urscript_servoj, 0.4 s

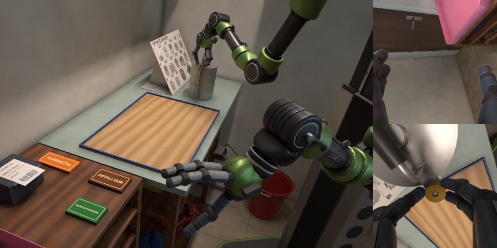R joints 71 16 101 10 -78 166, 269 -717 206, 0 0 -100, -56 83 0, 24, tips 0 -22 144, 12 17 146, -12 21 146. L joints 11 -6 129 0 -92 0, 565 317 294, 92 19 -34, -33 -6 -94, 126, tips 0 75 145, 12 -74 147, -12 -74 147. Torso joints 718. Base. Camera 672 670 663, -22 -84 -49, -97 19 12
servoj([1.2433, 0.2778, 1.7608, 0.1731, -1.3643, 2.9015]) # right
rq_move(206) # right
set_thumb([0.000, -0.022, 0.144]) # right
set_index([0.012, 0.017, 0.146]) # right
set_middle([-0.012, 0.021, 0.146]) # right
servoj([0.1976, -0.1058, 2.2439, -0.0011, -1.6081, -0.0012]) # left
rq_move(0) # left
set_thumb([0.000, 0.075, 0.145]) # left
set_index([0.012, -0.074, 0.147]) # left
set_middle([-0.012, -0.074, 0.147]) # left
set_torso([0.718])
set_base([0.000, 0.000, 0.0000])

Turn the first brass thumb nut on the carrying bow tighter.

servoj([1.2839, 0.3045, 1.7226, 0.3901, -1.4484, 2.5769]) # right
rq_move(207) # right
set_thumb([0.000, -0.022, 0.143]) # right
set_middle([-0.012, 0.019, 0.146]) # right
servoj([0.1959, -0.1067, 2.2457, -0.0022, -1.6085, -0.0002]) # left
set_base([0.000, 0.000, 0.0004])
